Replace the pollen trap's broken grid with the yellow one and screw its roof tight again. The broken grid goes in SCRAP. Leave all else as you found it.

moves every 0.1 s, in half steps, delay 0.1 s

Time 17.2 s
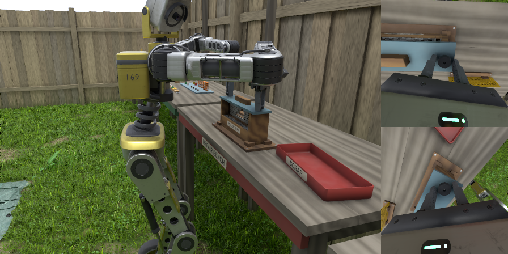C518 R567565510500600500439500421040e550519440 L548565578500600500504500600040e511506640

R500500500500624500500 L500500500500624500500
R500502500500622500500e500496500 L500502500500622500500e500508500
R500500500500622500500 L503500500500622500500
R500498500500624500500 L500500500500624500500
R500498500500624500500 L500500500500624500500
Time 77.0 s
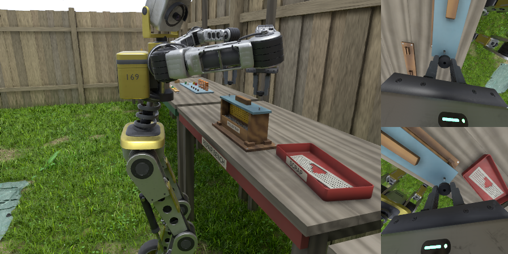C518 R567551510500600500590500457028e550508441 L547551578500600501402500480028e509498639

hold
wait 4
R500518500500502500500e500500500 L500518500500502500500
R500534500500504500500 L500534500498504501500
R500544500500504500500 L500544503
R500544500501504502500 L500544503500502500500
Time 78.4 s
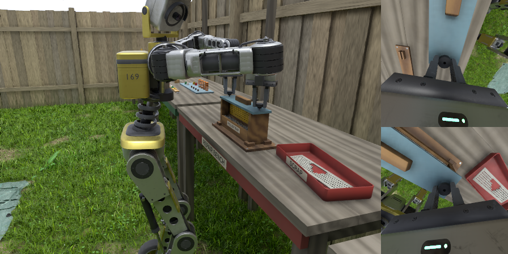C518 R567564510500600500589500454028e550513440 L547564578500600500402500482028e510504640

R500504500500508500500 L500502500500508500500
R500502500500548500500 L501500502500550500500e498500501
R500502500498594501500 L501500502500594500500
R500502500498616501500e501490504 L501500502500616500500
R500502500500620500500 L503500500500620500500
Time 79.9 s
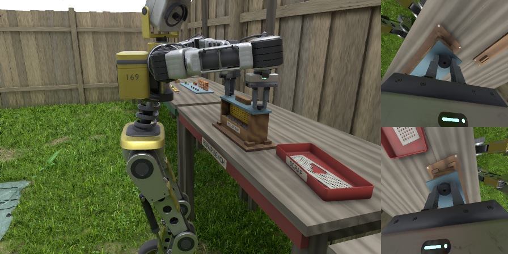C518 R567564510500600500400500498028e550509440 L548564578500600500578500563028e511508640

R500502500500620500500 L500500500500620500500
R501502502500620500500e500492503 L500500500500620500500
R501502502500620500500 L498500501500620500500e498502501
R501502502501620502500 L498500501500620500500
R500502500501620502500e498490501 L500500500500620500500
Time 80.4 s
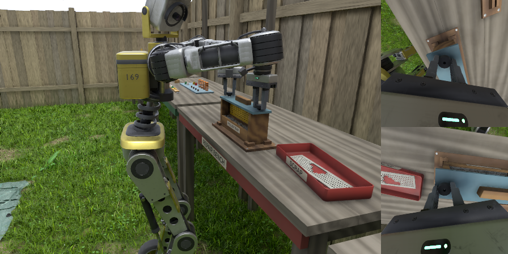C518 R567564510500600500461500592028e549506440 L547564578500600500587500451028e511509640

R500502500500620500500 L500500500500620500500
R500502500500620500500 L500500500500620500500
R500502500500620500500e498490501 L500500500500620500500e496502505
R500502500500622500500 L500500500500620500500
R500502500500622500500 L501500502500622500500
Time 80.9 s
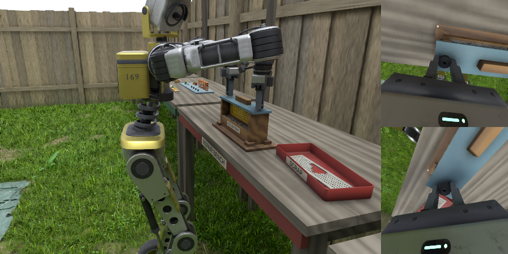C518 R567564510500600500565500576028e549503440 L547564578500600500496500400028e511511640

R500502500500620500500e498486504 L501500502500622500500
R500502500500612500500 L501500502500612500500
R500502500500572500500 L500500500500570500500
L500500500500528500500
R500502500500504500500
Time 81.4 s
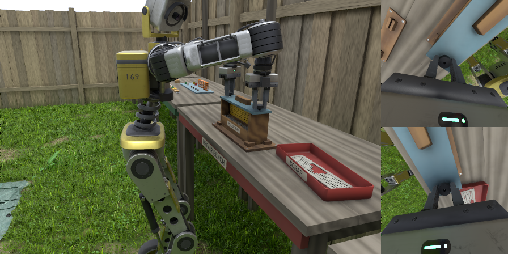C518 R567564510500600500599500511028e548501441 L547564578500600500428500430028e511512641

hold
R500502500500492500512 L500500500500492500512
R500502500500450500500 L500500500500450500500e498492501
R500500500500404500500 L500500500500404500500
R500498500500380500500 L500500500500382500500
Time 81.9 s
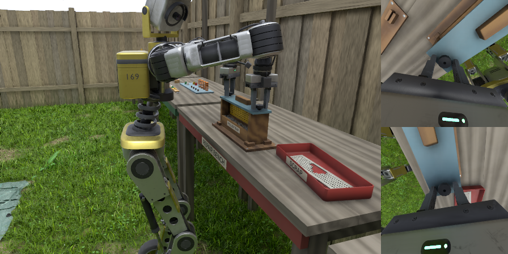C518 R566565510500600500594500534040e548501441 L547564578500600500447500415040e511512641

R502498499500378500500e502508499 L500502500498378501500e497494500
R502500499500378500500 L500500500500376500500
R501500502500376500500 L500500500500376500500
R500500500500376500500e502510499 L502500499500378500500
R500498500500376500500 L502500499500378500500
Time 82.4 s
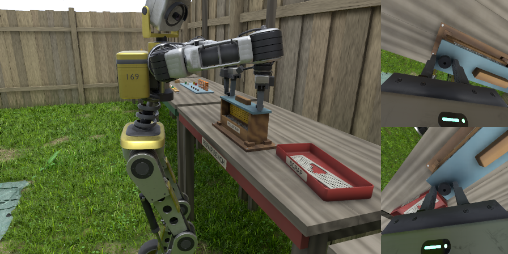C518 R567564510500600500499500600040e549505440 L548564578500600500561500421040e511510640

R500500500500378500500 L500500500500376500500e499486498
R500500500500378500500 L500500500500376500500
R500500500500376500500e501504502 L500500500500376500500
R500500500500376500500 L500500500500378500500
R500500500500376500500 L500500500500378500500
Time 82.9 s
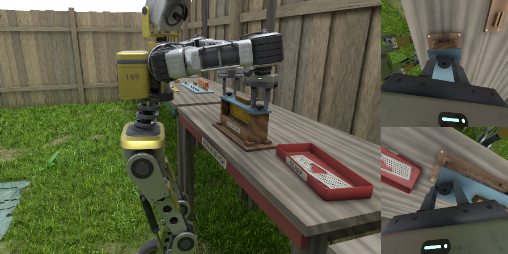C518 R567564510500600500410500543040e549507440 L548564578500600500598500521040e511508640

R500500500500378500500 L500500500500376500500
R500500500500378500500e501506502 L500500500500376500500e497490500
R500500500500378500500 L500500500500378500500
R500500500500376500500 L500500500502378499500
R500500500500376500500e501504502 L500500500500376500500
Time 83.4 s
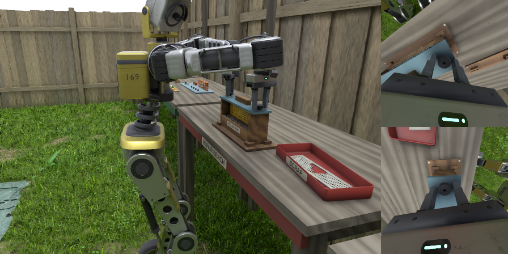C518 R567564510500600500416500447040e550510440 L548564578500600500534500594040e511507640

R500500500500376500500 L500500500500376500500
R498500501502378499500 L500500500500378500500e499488498
R500502500500378500500 L500500500500378500500
R500500500500384500500 L499500498500384500500
R500500500500426500500 L500500500500426500500
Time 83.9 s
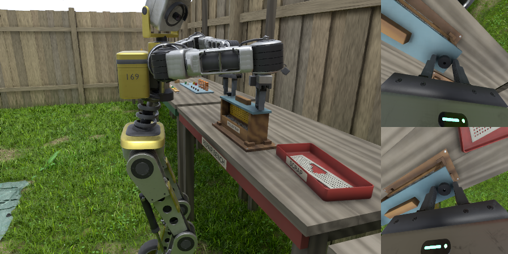C518 R567564510500600500521500402040e550512440 L548564578500600500424500565040e510505640

R500500500500472500460 L500500500500472500460
hold
hold
hold
R500500500500508500500 L500500500500508500500
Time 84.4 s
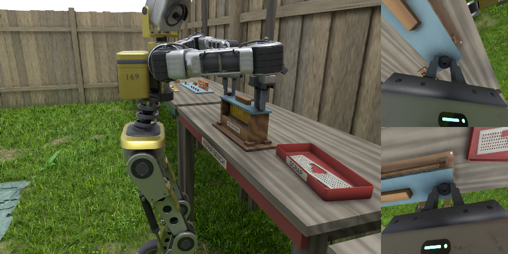C518 R567564510500600500533500406029e550513440 L548564578500600500416500555029e510505640

R500500500500550500500e498488497 L500500500500550500500
R500500500500596500500 L500500500500596500500
R500500500500618500500 L500500500500618500500e502502499
R500500500500622500500 L500500500500622500500
R500500500500624500500 L500500500500624500500
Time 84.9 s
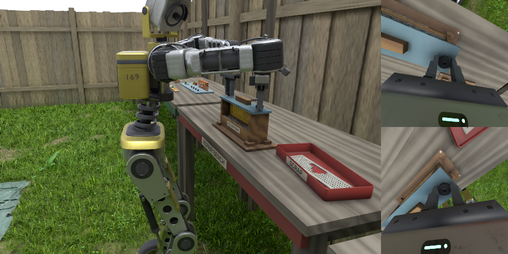C518 R567564510500600500466500406029e550511440 L548564578500600500469500595029e511506640

R501500502500624500500e500490503 L500500500500624500500
R501500502500624500500 L500500500500624500500
R501500502500622500500 L500500500500624500500e502502499
R500500500500622500500 L500500500500622500500
R500500500500624500500e500490503 L500500500500622500500
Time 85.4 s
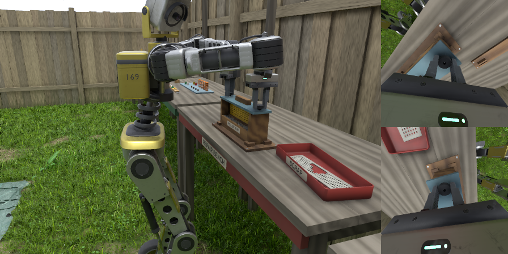C518 R567564510500600500401500490029e550509440 L548564578500600500573500569029e511508640

R500500500500624500500 L501500502500624500500
R500500500500624500500 L501500502500624500500
R500500500500624500500e500488503 L501500502500624500500e498504501
R500500500498622501500 L500500500500622500500
R500500500500622500500 L500500500500622500500
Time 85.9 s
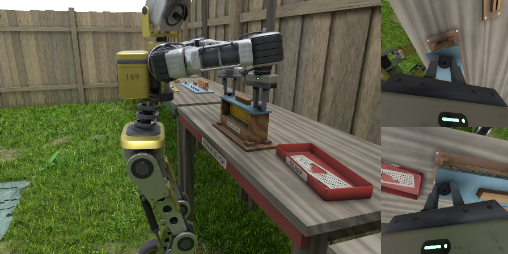C518 R567564510500600500448500585029e549507440 L548564578500600500593500464029e511509640

R500500500500624500500e498490501 L500500500500624500500
R500500500500624500500 L500500500500624500500
R500500500500624500500e497486502 L500500500500624500500e500498503
R500500500500624500500 L500500500500624500500
R500500500500622500500 L500500500500622500500
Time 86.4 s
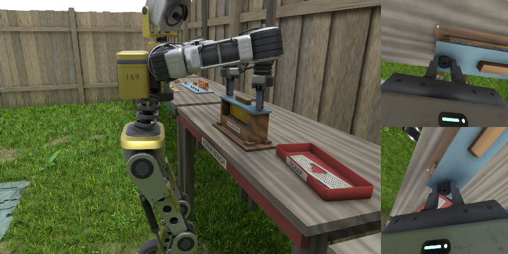C518 R567564510500600500563500577029e549503440 L548565578500600500497500400029e511511640

R500500500500622500500e498486504 L500500500500622500500
R500500500500616500500 L500500500500616500500
R500500500500574500500 L500500500500574500500
R500500500500528500500 L500500500500528500500
hold
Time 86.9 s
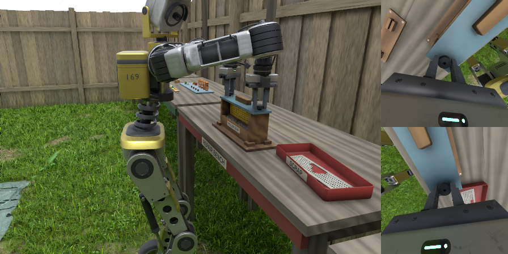C518 R567565510500600500599500512029e548501441 L548565578500600500429500430029e511512641

hold
R500500500500450500511 L500500500500450500511e498494501
R500500500500400500500 L500500500500400500500
R500500500500378500500e502510499 L500500500500378500500
R502500499500378500500 L500500500500378500500
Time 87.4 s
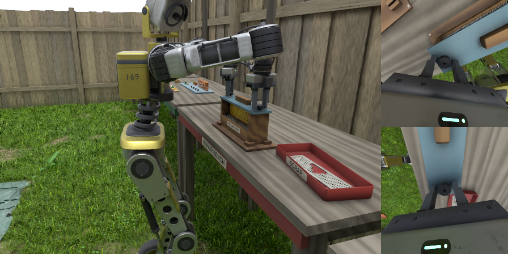C518 R567565510500600500584500554040e549503441 L548565578500600500466500406040e511512641

R500500500500378500500 L500500500500378500500e498490501
R500500500500378500500 L500500500498378501500
R500500500500376500500e502508499 L500500500500376500500
R500500500500376500500 L500500500500376500500
R500500500500376500500 L500498500500376500500
